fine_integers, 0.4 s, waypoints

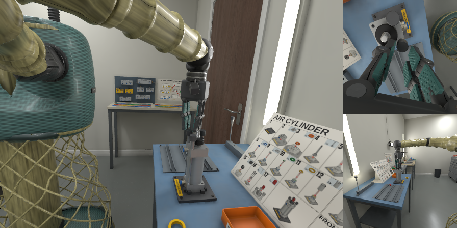R 625 -366 226, -1 0 -100, -81 58 1, 26. Base. Camera 471 -862 376, 16 96 -22, 99 -15 6
62486,-36634,22599,14367,-27888,-68,2618,0,0,0

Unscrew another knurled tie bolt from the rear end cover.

62478,-36556,21672,14373,-27889,60,1224,5,1,3
